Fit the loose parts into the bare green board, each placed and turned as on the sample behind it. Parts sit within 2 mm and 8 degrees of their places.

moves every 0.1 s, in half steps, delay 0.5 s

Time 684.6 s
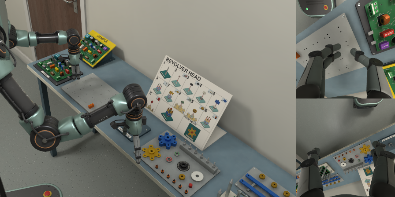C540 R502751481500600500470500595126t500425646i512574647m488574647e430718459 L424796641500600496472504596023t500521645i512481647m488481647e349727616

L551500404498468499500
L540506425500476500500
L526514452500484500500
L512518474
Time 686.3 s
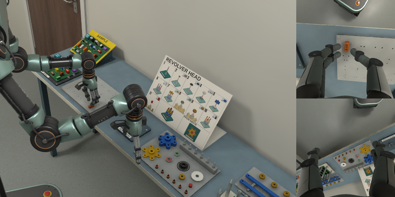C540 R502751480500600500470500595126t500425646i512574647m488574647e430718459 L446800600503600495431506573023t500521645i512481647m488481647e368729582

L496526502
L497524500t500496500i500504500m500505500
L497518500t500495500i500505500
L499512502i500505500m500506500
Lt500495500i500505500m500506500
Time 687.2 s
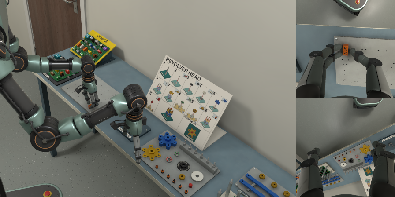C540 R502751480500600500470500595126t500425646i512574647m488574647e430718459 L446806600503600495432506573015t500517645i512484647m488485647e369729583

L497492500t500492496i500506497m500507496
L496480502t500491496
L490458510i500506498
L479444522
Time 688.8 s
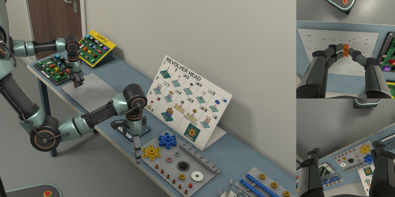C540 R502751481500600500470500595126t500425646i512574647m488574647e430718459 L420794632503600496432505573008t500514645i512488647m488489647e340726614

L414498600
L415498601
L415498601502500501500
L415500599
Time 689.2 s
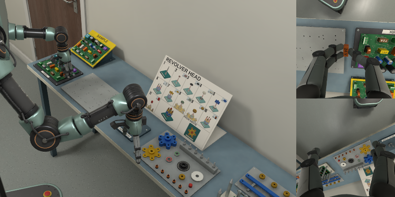C540 R502751481500600500470500595126t500425646i512574647m488574647e430718459 L403794654503600497432504573008t500514645i512488647m488489647e326712634

L421506591
L433516577
L451528556502500501500
L472534531
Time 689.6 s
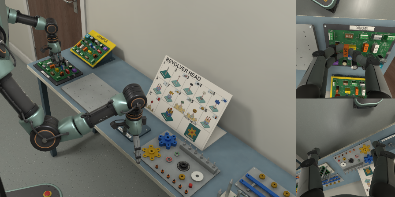C540 R502751481500600500470500595126t500425646i512574647m488574647e430718459 L387794672503600497432504573008t500514645i512488647m488489647e321699645

L487530510
L494518501
hold
hold
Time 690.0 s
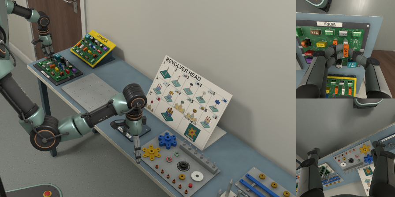C540 R502751481500600500470500595126t500425646i512574647m488574647e430718459 L370797693502600497432504573008t500514645i512488647m488489647e321693650

L500498497
hold
hold
L500504497500504500500
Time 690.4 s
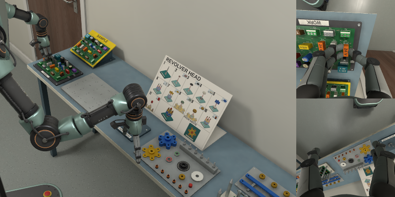C540 R502751481500600500470500595126t500425646i512574647m488574647e430718459 L368802696502600497432503573008t500514645i512488647m488489647e324698648

L499512494500506500500
L499512494
L498506496
L500500497
L501498496
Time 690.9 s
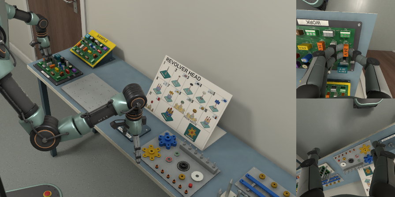C540 R502751481500600500470500595126t500425646i512574647m488574647e430718459 L368803696502600498432503573008t500514645i512488647m488489647e324698648

L501498498
L500498503
L499498502
L496500499
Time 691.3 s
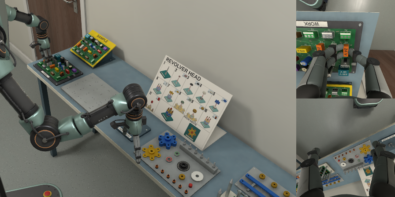C540 R502751481500600500470500595126t500425646i512574647m488574647e430718459 L368805695502600498434503575008t500514645i512488647m488489647e325700647

hold
L500502497
L500502497
hold
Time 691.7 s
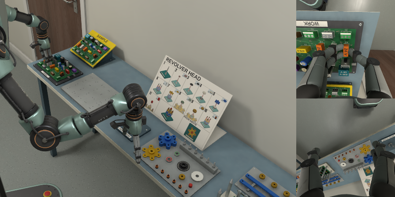C540 R502751481500600500470500595126t500425646i512574647m488574647e430718459 L368805695501600498434503575008t500514645i512488647m488489647e326701647

hold
Lt500496499i500503499m500503499
Lt500501500i500501500m500501500
Lt500501500i500498500m500498500
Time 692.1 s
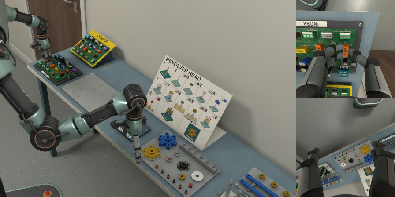C540 R502751481500600500470500595126t500425646i512574647m488574647e430718459 L368806695502600498434503575008t500514645i512488647m488489647e326701646

Lt500502500i500497500m500497500
Lt500502500i500496500m500496500
hold
Li500496500m500496500
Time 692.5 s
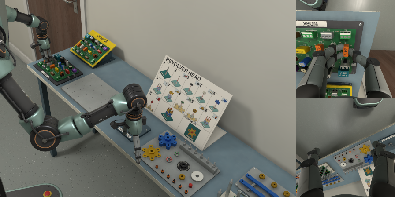C540 R502751481500600500470500595126t500425646i512574647m488574647e430718459 L368806695501600498434503575008t500514645i512488647m488489647e326701646

Li500496501
Li500496501m500496501
L498500499i500496501m500496501
L498498499i500496501
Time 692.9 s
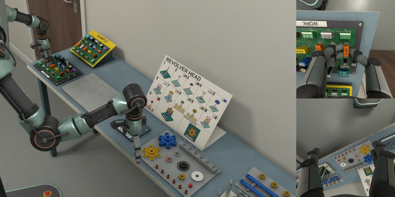C540 R502751481500600500470500595126t500425646i512574647m488574647e430718459 L368806696502600498434503575013t500517646i512486646m488487646e326701646

L498496499i500496501m500496501
L498486499
L498472499m500498501
L497452500t500508500i500492500m500491500
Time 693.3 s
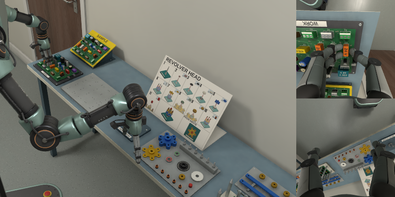C540 R502751481500600500470500595126t500425646i512574647m488574647e430718459 L368806696502600497434503575015t500518646i512485646m488486646e326701646

L498434499t500510500i500491500m500490500
L508416499t500509500i500493500m500492500
L527404497
L552404494500500500500
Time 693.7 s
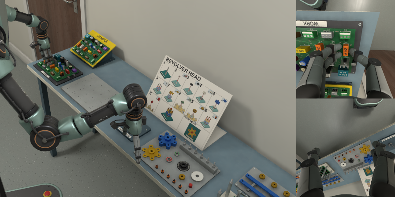C540 R502751481500600500470500595126t500425646i512574647m488574647e430718459 L368805696502600497434503575018t500518646i512482647m488483647e325700647

L579410491502500501500
L589424491
L585440493502500501500
L565460493502500501500
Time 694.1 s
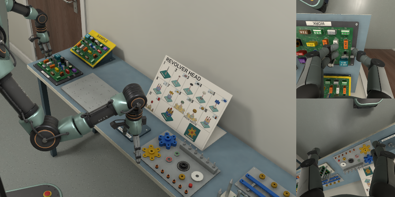C540 R502751481500600500470500595126t500425646i512574647m488574647e430718459 L368793696501600498434502575035t500526646i512474647m488474647e320687654

L538478496
L515490496
L504496498
hold
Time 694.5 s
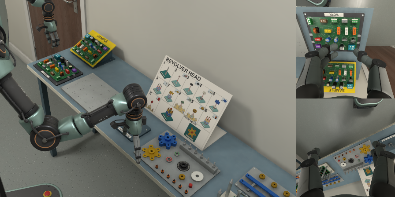C540 R502751481500600500470500595126t500425646i512574647m488574647e430718459 L383775695501600499434501575038t500528646i512473647m488473647e325673661

hold
hold
hold
hold
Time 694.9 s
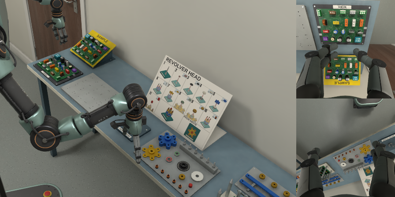C540 R502751481500600500470500595126t500425646i512574647m488574647e430718459 L392769694500600500434500575038t500528646i512473647m488473647e327680660

L496496495
hold
hold
hold
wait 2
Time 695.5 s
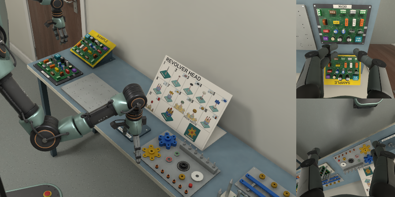C540 R502751481500600500470500595126t500425646i512574647m488574647e430718459 L393769694500600500434500575038t500528646i512473647m488473647e327681659

hold
hold
hold
hold
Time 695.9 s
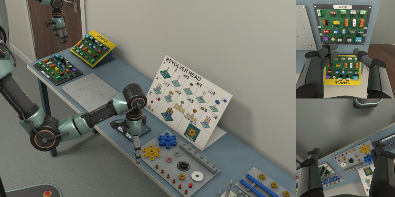C540 R502751481500600500470500595126t500425646i512574647m488574647e430718459 L392769694500600500434500575038t500528646i512473647m488473647e327680660

hold
hold
hold
hold
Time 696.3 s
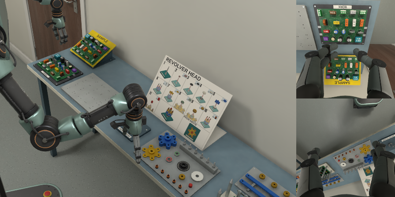C540 R502751481500600500470500595126t500425646i512574647m488574647e430718459 L392769694500600500434500575038t500528646i512473647m488473647e327680660

done
